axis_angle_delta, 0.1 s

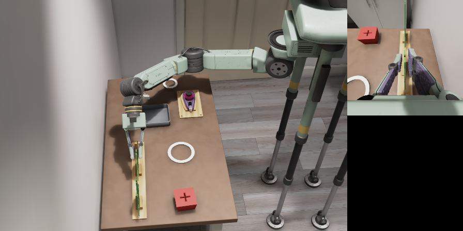R 774 421 905, -11 77 -63, 99 13 0, 14. Base. Camera 565 1381 2108, 5 -69 -72, -100 -6 -2

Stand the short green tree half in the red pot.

position: 0.0 0.0 0.0; gripper: 0.0
base: 0.0 0.0 0.0
